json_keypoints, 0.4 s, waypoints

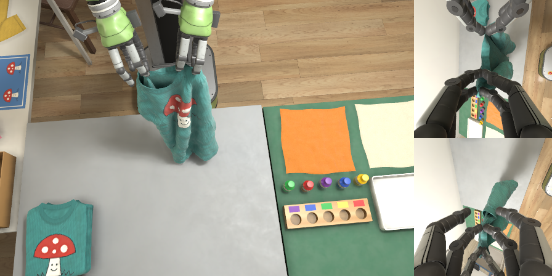R 581 -48 500, 44 22 -87, -89 -2 -45, 44, tips 18 -29 147, 18 31 147, -18 7 148, -18 -8 148. L 579 68 505, 44 -25 -86, -89 -2 -45, 0, tips 19 3 147, 18 -6 148, -18 -16 145, -18 0 144. Base. Camera 987 73 1179, -32 3 -95, 10 100 0
{"right": {"points": [528.9, -74.0, 605.1, 609.8, -47.0, 514.8, 552.7, -48.5, 485.9], "thumb": [18.1, -28.9, 147.1], "index": [18.4, 31.1, 146.6], "middle": [-18.4, 7.0, 147.7], "ring": [-18.4, -7.8, 148.2]}, "left": {"points": [526.1, 97.2, 608.5, 570.0, 67.3, 500.5, 587.9, 67.8, 509.5], "thumb": [18.7, 2.9, 146.5], "index": [18.4, -5.9, 147.9], "middle": [-18.4, -16.2, 144.8], "ring": [-18.4, 0.0, 144.4]}, "base": [0.0, 0.0, 0.000]}

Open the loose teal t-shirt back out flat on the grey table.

{"right": {"points": [530.7, -74.4, 604.5, 611.5, -47.4, 514.1, 554.2, -49.0, 485.2], "thumb": [18.1, -29.0, 147.1], "index": [18.4, 31.2, 146.5], "middle": [-18.4, -37.8, 111.7], "ring": [-18.4, 38.6, 111.0]}, "left": {"points": [527.9, 97.1, 607.8, 571.7, 67.1, 499.8, 589.6, 67.5, 508.7], "thumb": [18.6, -28.3, 124.1], "index": [18.4, 40.2, 110.9], "middle": [-18.4, 24.8, 119.2], "ring": [-18.4, -36.9, 113.6]}, "base": [-60.0, -17.1, 0.000]}
